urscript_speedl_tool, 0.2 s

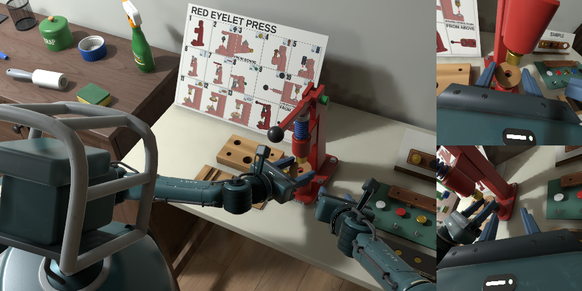R 161 966 751, -3 50 87, 93 34 -16, 48. L 95 984 854, 71 34 62, 66 0 -75, 55. Base. Camera 1877, -7 72 69, 99 10 0

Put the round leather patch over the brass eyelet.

speedl(in_tool([0.000, 0.000, 0.000, 0.00, 0.00, 0.00]), a=5) # right
rq_move(144) # right
speedl(in_tool([-0.007, 0.001, 0.003, 0.00, 0.00, 0.00]), a=5) # left
rq_move(136) # left
set_base([0.000, 0.000, 0.00])
